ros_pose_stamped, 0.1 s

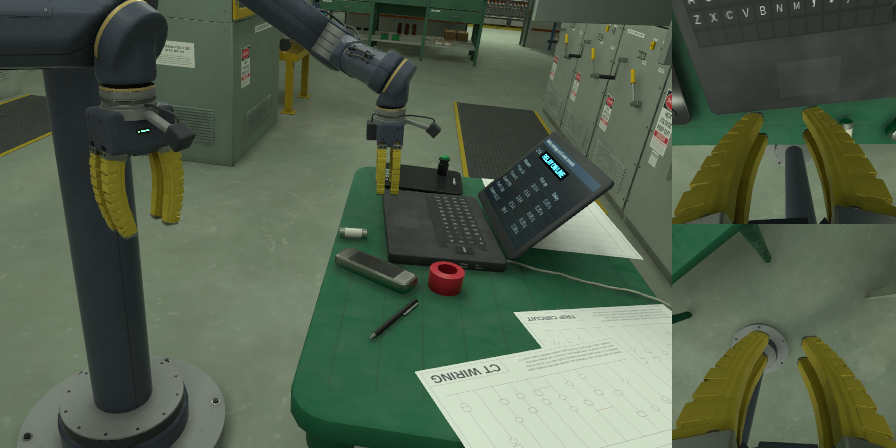R 464 -309 911, 6 -2 -100, -28 -96 0, 38. L 573 285 798, 6 3 -100, 43 -90 0, 45. Camera 969 -779 1245, -39 81 -44, 88 46 7
right_pose: {position: {x: 0.4644, y: -0.3088, z: 0.9114}, orientation: {x: 0.989, y: -0.142, z: 0.034, w: 0.005}}
right_gripper: {position: 0.0381}
left_pose: {position: {x: 0.5733, y: 0.2849, z: 0.7978}, orientation: {x: -0.975, y: -0.220, z: -0.033, w: 0.007}}
left_gripper: {position: 0.0447}

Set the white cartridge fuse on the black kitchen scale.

right_pose: {position: {x: 0.4645, y: -0.3089, z: 0.9113}, orientation: {x: 0.989, y: -0.142, z: 0.034, w: 0.004}}
right_gripper: {position: 0.0372}
left_pose: {position: {x: 0.5679, y: 0.2341, z: 0.7928}, orientation: {x: -0.973, y: -0.228, z: -0.016, w: 0.005}}
left_gripper: {position: 0.0439}
